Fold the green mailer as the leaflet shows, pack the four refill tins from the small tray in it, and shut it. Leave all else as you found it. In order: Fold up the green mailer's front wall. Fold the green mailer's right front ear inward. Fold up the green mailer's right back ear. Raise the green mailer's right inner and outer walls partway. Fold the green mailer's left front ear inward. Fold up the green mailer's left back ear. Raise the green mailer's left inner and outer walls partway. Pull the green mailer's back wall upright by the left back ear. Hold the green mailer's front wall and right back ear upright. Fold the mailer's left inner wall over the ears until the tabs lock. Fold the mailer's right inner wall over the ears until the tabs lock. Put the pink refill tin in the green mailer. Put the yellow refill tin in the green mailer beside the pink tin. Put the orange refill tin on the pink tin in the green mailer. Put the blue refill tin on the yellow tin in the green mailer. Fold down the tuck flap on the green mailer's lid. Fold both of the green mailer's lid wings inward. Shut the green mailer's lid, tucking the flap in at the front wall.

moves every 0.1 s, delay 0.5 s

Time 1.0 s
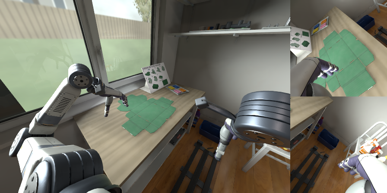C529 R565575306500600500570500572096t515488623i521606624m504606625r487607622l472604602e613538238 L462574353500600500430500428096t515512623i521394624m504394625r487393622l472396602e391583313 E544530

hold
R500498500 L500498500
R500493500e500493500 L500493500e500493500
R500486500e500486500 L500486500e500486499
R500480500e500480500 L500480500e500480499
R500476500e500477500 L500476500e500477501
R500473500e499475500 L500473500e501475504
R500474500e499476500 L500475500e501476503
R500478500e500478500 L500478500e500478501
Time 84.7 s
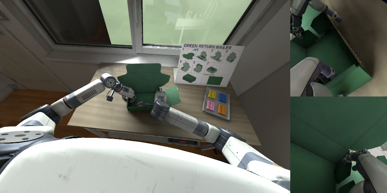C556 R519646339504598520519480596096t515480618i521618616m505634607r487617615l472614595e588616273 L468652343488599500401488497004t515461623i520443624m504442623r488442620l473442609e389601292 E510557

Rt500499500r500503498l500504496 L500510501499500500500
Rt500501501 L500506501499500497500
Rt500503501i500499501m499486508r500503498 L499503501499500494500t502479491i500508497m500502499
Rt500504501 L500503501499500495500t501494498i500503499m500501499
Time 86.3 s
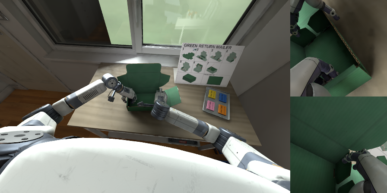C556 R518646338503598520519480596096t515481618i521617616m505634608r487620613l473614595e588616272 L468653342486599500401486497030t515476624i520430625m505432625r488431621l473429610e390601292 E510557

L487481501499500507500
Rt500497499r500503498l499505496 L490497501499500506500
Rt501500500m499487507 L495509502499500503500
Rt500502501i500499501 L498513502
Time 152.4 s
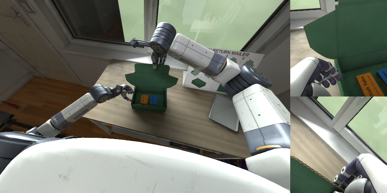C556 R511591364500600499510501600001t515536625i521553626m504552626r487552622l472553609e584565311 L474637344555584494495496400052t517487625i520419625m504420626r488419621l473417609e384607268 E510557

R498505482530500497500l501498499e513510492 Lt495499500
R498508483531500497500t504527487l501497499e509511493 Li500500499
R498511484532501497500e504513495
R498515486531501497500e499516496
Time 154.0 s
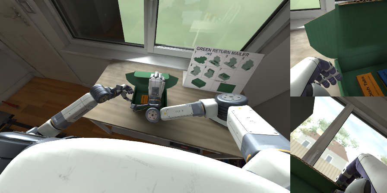C556 R510600353510525596502403525000t514540623i518552625m503553625r487553622l472552610e585592299 L474637344555584494495496400051t515486624i521420625m504420626r488419621l473417609e384607268 E510557

R500511500494500501500t500498500i499501500m500502500r500502500l501503500
R500512502491500501500t500494500i500506499m500507499r500511501l501507500
R500513502488500501500t500491500i501511499m500510499r500510499l500514500
R500514502486500502500t501495501i502507499m501507499r501506498l500508499
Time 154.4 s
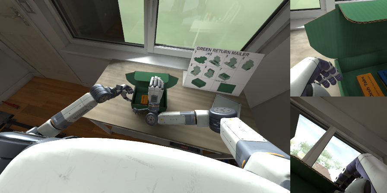C556 R510605351511497599499400497000t514539623i519553625m503554625r487553622l471552610e582604291 L474637344555584494495496400052t515487624i521420625m504420626r488419621l473417609e384607268 E510557

R501514503484500502500t501492501i502509499m501509499r501507498l501508500
R501513505483500502500t500492501i503508499m502508499r501508498l501509500 Lt495502501
R501511506481500501500t500492500i503507499m502506499r500509499l500510500
R501510506480500502500t500493500i503505500m502504499r500508499l500508499e504497500
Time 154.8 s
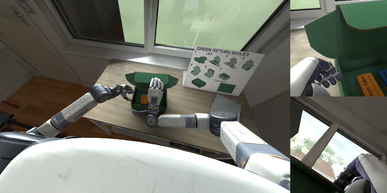C556 R509608351510505599500400505010t514536623i518560626m503560626r487560623l472556610e583606288 L474637344555584494495496400052t515487624i521420625m504420626r488419621l473417609e384607268 E510557

R500508506480500502500m501499499r500503501e504496502
R500505504481500502500i501500500m501495499r500499501l500502500e503496502
R500498496487500501500i500497500m500493500r500497501 Lt495502499
R499490487i499496500m500492500 L501506499501499500500t498497499i500505500m500506499r500505500l500504500
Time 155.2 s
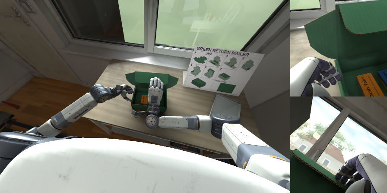C556 R510613351510526596503403526035t515526624i520575625m503577625r488572621l473570610e585608286 L474637344555584494495496400052t515487624i521420625m504420626r488419621l473417609e384607268 E510557

R499481483i498496501m499492500 L496498499501496499500t499496499
R501474483499500501500t500501500i498496501m499495500r500498500l500499500 L491487501502493497500t500495500i500505501m500504500r500505500l500504500
R511476478495500507500t500502500i499500501m499501501r500497500l500498500e510498496 L485474510503488494500t501500500i500499500m500499500l500503500
R523483472492501515500t501507499i500498500m499502500l500498500e521499486 L481468519503485492500t501493499i500503500m500502500
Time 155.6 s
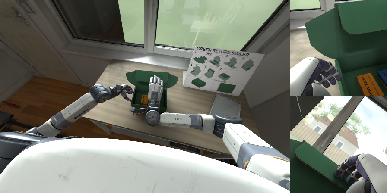C556 R510616352509551586505414550048t515519624i523581625m505583624r488578621l473577609e587607286 L474637344555584494495496400051t515486625i521420625m504420626r488419621l473417609e384607268 E510557

R537493474489501520500r499500500l499500500e535498474 L480469531503483491500t500498500i500501500m500501500
R547501482487501523500t500506499i500496499m500498500r499500500l500501500e548492464 L481473539503483491500t500494500i500504500m500502500
R553507490487501523500t499495501i500499500m500497501r500501500e556483457 L482477542503484491500t500501500i500499500m500499500
R554510497487501523500e556473454 L484480539503486492500i500499500
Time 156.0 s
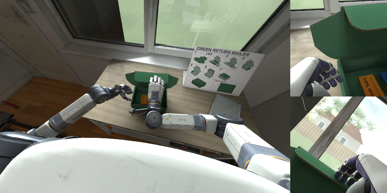C556 R509608345508555583506416555042t515519624i521576625m505575625r488576622l473577609e587606286 L472634344556582498500497400043t514483624i521425625m504425625r488424621l473421609e383607265 E510557

R551512507487501524500e552465457 L487484531502488494500t500502500
R545511518487501524500 L491489521502491496500
R537510531486501523500 L496495511501495498500
R531509541486502522500 L498499505
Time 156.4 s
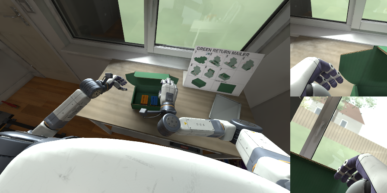C556 R523605335492567574527430566035t516525623i521574625m504577625r487574622l472576609e602605276 L464621357565575515523500403038t515479624i521427625m504426625r488425621l473423609e385608265 E510557

R526508545488502521500e509481502 Lm500501500
R522507543490501519500
R517505535492501515500
R513505526494500511500
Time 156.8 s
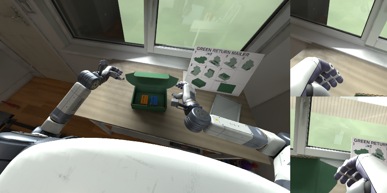C556 R543610337468574560548458577039t515520625i521574625m504574626r488575622l473577609e623591259 L459614370568568529539500408040t515480624i521426625m504425625r488425621l473423609e389612270 E510557

R506503514497500506500
R502501505
hold
hold
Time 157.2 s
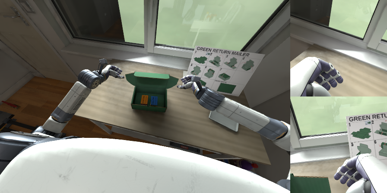C556 R553613354447570547557489581040t515519625i521574625m504574626r488575622l473577609e628583257 L458614371568567530541500409039t515480624i521426625m504426625r488425621l473423609e390612270 E510557

R492501499t500506500i500495500m500494500r500495500l500495500 L507500497t500495500i500505500m500504500r500505500l500504500
R484501498 L515500495
R481500498t500506500i500495500m500494500r500495500l500495500 L518500494i500505500m500505500r500505500l500504500
R483500498t501504499m500498499r500497500l500496500 L518500494t500497500i500503500m500504500r500504500l500504500
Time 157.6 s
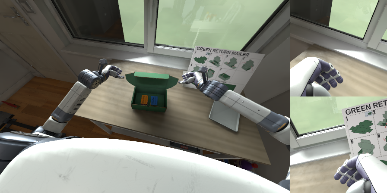C556 R556614361439566544558500581040t515519625i521574625m504574626r488575622l473577609e628582259 L458614371568567530541500409039t515480624i521426625m504426625r488425621l473423609e390612270 E510557

R481500498t501509498i500495499m500497499r500498500e493505511 L518499494t500497500m500501500
R483500498t500501500i500499500m500499500l500499500 L517499495t500498500m500501500r500501500
R489500499 L511500497t500496499i500503499m500501500
Rt499496501 Lt500501500i500501500m500499500
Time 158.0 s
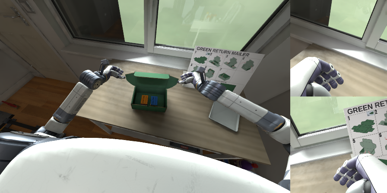C556 R554614361440567544558500581034t515522625i521571625m504571626r488572622l473574609e627584261 L460614371568567530541500409034t515478624i521429625m504428625r488428622l472426609e392614271 E510557

Rt500498500 Lt500496499i500502500m500501500
Rt500505500i500495500m500495500r500495500l500495500 Lt500498500i500503500m500504500r500504500l500505500
R500500500t500505500 Li500504500r500505500
Rt500505500i500495500m500494500r500495500l500495500 Lt500498501i500504500m500505500r500505500l500505500
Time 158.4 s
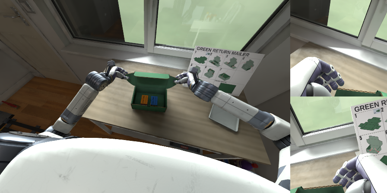C556 R546614360440567544559500581020t516531624i521565625m504566625r488568622l472569609e624586265 L468614368568567530541500409026t515474624i521433625m504432625r488433621l472430609e397617272 E510557

Rt500504500i500495500m500494500r500495500l500495500 Li500504500m500505500r500505500l500506500
Rt500504500i500495500m500494500r500495500l500495500 Lt500497500i500504500m500505500r500505500l500506500
Rt500504500i500494500m500494500r500501500l500494500 Lt499496500i500504500m500505500r500502500l500506500
Rt500499500i500494500m500494500l500494500 Lt499496500i500504500m500505500r500499500l500506500
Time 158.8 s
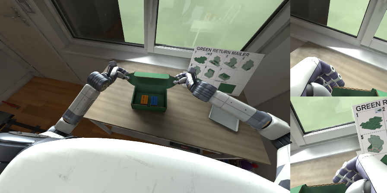C556 R545614360440567544558500581019t515530624i521564626m504564626r488565622l472567609e623587265 L470614368568567530541500409020t515470624i521436625m504435625r488435622l472433609e398617273 E510557

Ri500494500m500499500l500494500 Lt500496500i500504500m500505500l500506500
Rt500506499i500498499m500498499r500499499l500494500 Lt500495500i500505500m500500499
Rt501514496i499496497m500497498r500498499 Lt500501500i500505500m500499499
Rt502519494i499495497m501495497 Lt500497499i500501499m500503499r500501500l501502500
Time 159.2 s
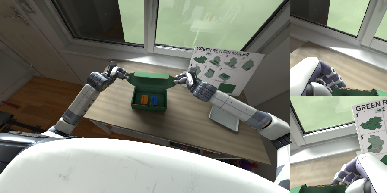C556 R545614360440567544559500581008t515534625i521558626m504556626r487561622l472560609e623586265 L469614368568567530541500409012t516468624i521441625m504441625r488440622l472440609e398617272 E510557

Rt502517494i499495498m501493497 Lt501491497i499502498m500506498r500502499
Ri500494498m501493497r500498499 Lt502484494i499505497m500507498r500502499
Rm500492496l500499500 Lt502483494i499506498r500502499
R500500499500501500500 L499500499500499499500
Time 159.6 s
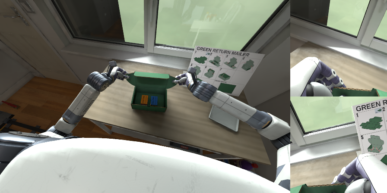C556 R545614360440567544558500581003t515535625i521551625m504555626r487562621l472552610e623586265 L469614368568567530541500409005t515464625i521447625m504443626r488439622l472447609e398617272 E510557

R500500495501504502500 L499500495501496498500t502485495m501507497
R498501489502508503500 L499501490502493497500i500506497l500501500
R496503484503511504500 L501502484503489495500i500507497
R493504481504514505500 L503503479503486493500
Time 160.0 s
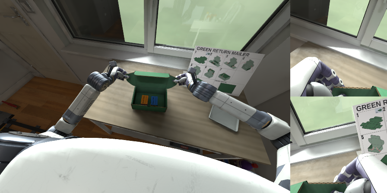C556 R545614360440567544558500581000t515538624i521551624m504555626r487561621l472551609e623587265 L470614368568567530541500409001t515462624i521449624m504444626r488440621l473449610e398617272 E510557

R490505480506516506500 L506504478504484493500
R486505480507516506500 L509505478505484493500e538521460
R483506482507516506500e473533500 L513506479506484492500e544518459
R480506485507517506500i499493497r500500501e467533502 L516506481506483492500e549515459
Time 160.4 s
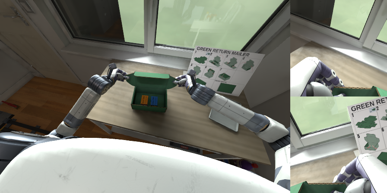C556 R544614357441564550564499577000t515538624i521550624m504555626r487561621l472550609e623589264 L469614365568564536547501412000t515462624i521449624m504444626r487440621l473449610e400619269 E510557

R479506488507516505500e463533503 L517506484506483493500e546509466
R480507491507515505500i499491496m501495499e461531503 L518506487506485494500e537505475
R481506494507514504500i499490496m501497499r500499500 L517506491505487496500e527503485
R482506495506512503500e463524499 L516506493505488496500t500487495i499509496e520501492
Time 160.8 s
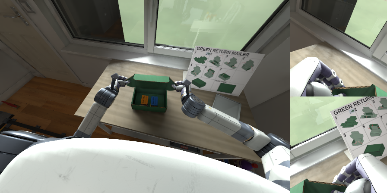C556 R541615350450555567580499560000t515539624i521551625m504554625r487560620l472550609e617600261 L471615357563555555566501425000t515461624i521448624m504445625r487440621l473450610e412628254 E510557

R485507495504509502500t499514495i499491497r500498500e469521493 L512507493504491497500m500503499e511500494
R489509493503506501500e477517488 L509509491503494498500i500509497e504500493
R492511492502503500500e485513487 L506510491502497499500e498499494
R493512491500501500500t498513495r500498500e489510485 L504511491500499499500e493498495
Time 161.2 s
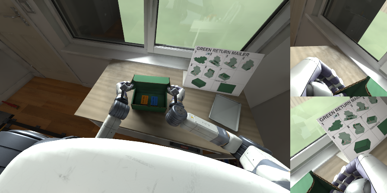C556 R536616346463545581591500542000t517539624i521553625m504551624r487560621l472550609e603613262 L476616352553545572580500440000t516461624i521447625m504447624r488442621l473450610e430632240 E510557

R495513491499501500500e492508485 L503512492499499499500e490498497
R497514492499501500500e493507484 L501513492499499500500e489498498
R499515492499502500500i498488495r500498499e493508484 L500514493499498500500e490499498
R500514493499502500500e493507485 L498513494499498500500e492499499
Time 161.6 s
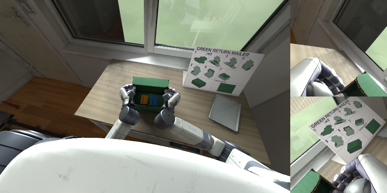C556 R531618343476537590597500526000t517539624i522554626m505553625r487558621l472550609e590621259 L479618348542537583589501454000t516461624i521445625m504447625r488442621l473450610e435632236 E510557

R500510496i498486494e495504490 L499509497t499487495i498512495e495499500
R499506499499500500500 L501504500500500500500e498500501
Le500500502
hold
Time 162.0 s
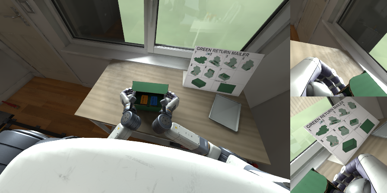C556 R531622339479536591597499523000t516540624i522555626m505553625r487557621l472550609e587625253 L479622344540537584590500457000t516461624i522445626m504447625r488442621l473450610e432631234 E510557

Rt500510497i500491496m500497499 Lt501488496i500509497
Rt500503499i500497499m500499500 Lt501490497i500508497m500503499
Rt500499500i500501500m500501500r500501500l500501500 Lt501491497m500502499
Rt500497500i500503500m500503500r500504500l500504500 Lt501492497i499507497
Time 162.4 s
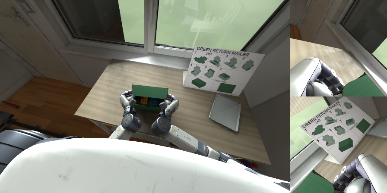C556 R532625337481536591598499520000t515539624i520553625m505553625r487555620l472550609e585627248 L478625343537537585592500460000t514461624i520447625m504447625r488442621l473450610e430631233 E510557

Rt500495500i500505500m500505500r500506500l500505500 Lr500499500
Rt500488500i500514500m500514500r500510501l500519500 Lt501493497
R500500501t500491500i500515499m500512500r500509501l500516500 Lt500493498i500508497
Ri501509500
Rt500498500i501501500l501504500 Lm500501500
hold
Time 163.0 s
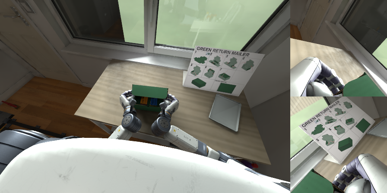C556 R531626337481537591598500521004t515536624i520556625m505555625r487558620l472553609e585627248 L478625343537537585592500460000t515461624i521446625m504447625r488442621l473450610e430631233 E510557

R500500498t500496500i500501500m500503500r500504500l500504500
R500498488e495505484 Lt500493498
R501496478499499500500t500494500i500506500m500506500r500506500l500506500e497505475
R509492478495495496500t500495500r500505500
